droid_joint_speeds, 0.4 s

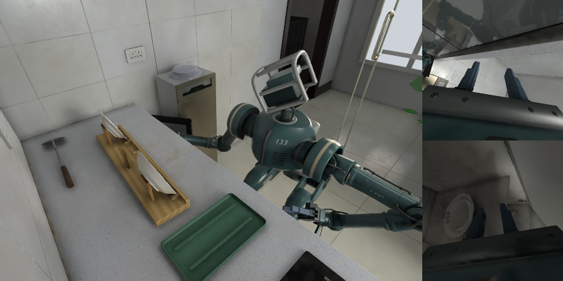R joints -11 30 43 99 10 -59 51, 350 -697 131, 46 -66 -59, -88 -31 -35, 28. L joints 33 92 -116 138 -132 -74 97, 219 202 279, 68 -63 36, 19 63 75, 50. Torso joints 59. Base. Camera 832 479 1057, -52 -63 -58, -76 65 -3

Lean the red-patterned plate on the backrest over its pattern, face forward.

[0.77, 0.00, 0.10, -0.81, 0.27, 0.01, 0.43, 0.74, 0.00, 0.00, 0.00, 0.00, 0.00, 0.00, 0.00, 0.55, 0.000, 0.000, 0.000, 0.000]
